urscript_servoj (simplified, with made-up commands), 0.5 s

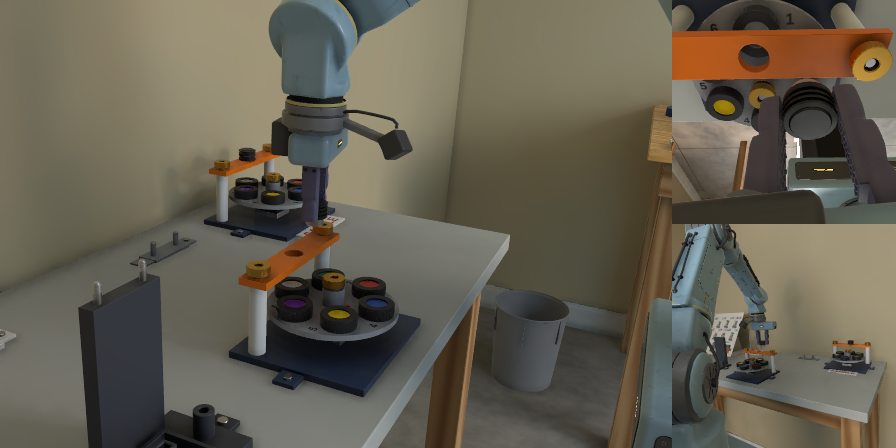R joints -35 33 -14 93 -9 64 -12, 544 228 141, 1 -1 -100, 22 -98 1, 27. Torso joints 506. Base. Camera 224 867 367, 39 -86 -32, -90 -43 5
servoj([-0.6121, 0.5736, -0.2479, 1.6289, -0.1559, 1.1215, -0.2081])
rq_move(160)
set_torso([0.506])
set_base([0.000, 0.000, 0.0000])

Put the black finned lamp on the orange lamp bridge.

servoj([-0.6471, 0.6366, -0.2428, 1.5670, -0.1402, 1.1185, -0.2275])
rq_move(194)
